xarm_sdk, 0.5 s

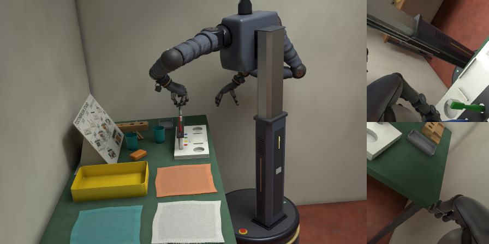R 249 -60 79, 0 0 -100, 71 70 0, 96, tips 15 -12 123, 21 106 124, 4 106 125, -13 107 122, -28 104 102. L 214 335 198, 24 -21 -95, 73 69 3, 4, tips 15 -34 125, 23 -48 125, 7 -57 126, -10 -42 60, -21 -40 54. Base. Camera -1300 1572 906, 71 -59 -38, -66 -75 -7
right.set_servo_cartesian([248.9, -59.7, 78.6, -180.0, 0.0, 134.8])
right.set_gripper_position(850)
right.move_thumb(15.0, -12.0, 123.1)
right.move_index(21.1, 105.7, 124.2)
right.move_middle(4.0, 106.3, 125.3)
right.move_ring(-12.5, 106.7, 121.6)
right.move_little(-28.1, 104.4, 102.2)
left.set_servo_cartesian([214.2, 334.7, 198.5, 178.4, 18.5, 132.9])
left.set_gripper_position(36)
left.move_thumb(15.1, -33.6, 124.7)
left.move_index(23.3, -48.3, 125.0)
left.move_middle(6.7, -57.2, 125.7)
left.move_ring(-9.6, -42.0, 59.6)
left.move_little(-21.1, -40.5, 53.5)
base.move(0.0, 0.0, 0.0)

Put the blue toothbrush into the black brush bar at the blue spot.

right.set_servo_cartesian([249.2, -59.6, 78.5, -180.0, 0.0, 134.8])
left.set_servo_cartesian([214.3, 335.0, 179.9, 178.4, 18.5, 132.9])
left.set_gripper_position(0)
left.move_thumb(15.2, -42.6, 122.3)
left.move_index(23.7, -50.2, 125.3)
left.move_middle(6.2, -51.2, 122.8)
left.move_ring(-9.7, -42.1, 59.2)
left.move_little(-20.8, -40.5, 53.5)
